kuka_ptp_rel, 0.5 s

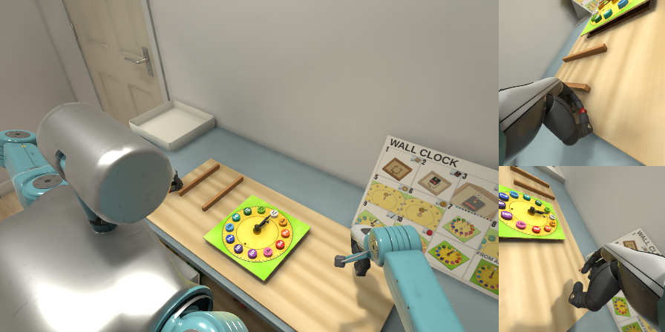R joints 134 79 -122 121 91 -50 7, 478 -303 148, 0 0 -100, 82 57 0, 12, tips 17 28 107, 18 66 108, 7 43 74. L joints 90 88 -102 114 87 -32 -12, 444 371 7, 0 0 -100, -82 58 0, 2, tips 18 -34 106, 19 -58 107, 6 -43 72. Torso joints 226. Base. Camera -8 -421 801, 58 52 -62, 64 -77 -4

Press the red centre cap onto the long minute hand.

L: PTP_REL {A1 1.04, A2 0.89, A3 1.50, A4 1.39, A5 0.30, A6 -2.39, A7 0.76}
L: GRIP(0.0)
L: SET_thumb({thumb_x 0.1, thumb_y -1.7, thumb_z -0.2})
L: SET_index({index_x 0.1, index_y 2.0, index_z -0.1})
L: SET_middle({middle_x 0.1, middle_y -0.2, middle_z -5.4})
